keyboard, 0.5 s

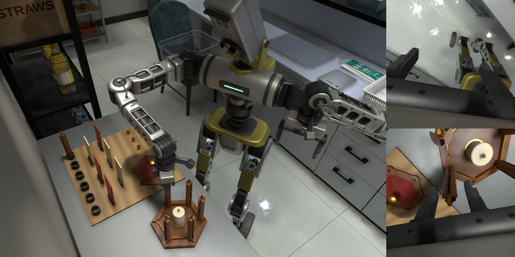R -71 848 590, 0 100 0, 17 0 -98, 48. L 349 656 612, 0 100 0, -88 0 48, 110. Base. Camera 1010, 2 69 72, 100 -3 0

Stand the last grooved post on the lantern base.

R> a41 r57 w2 e2
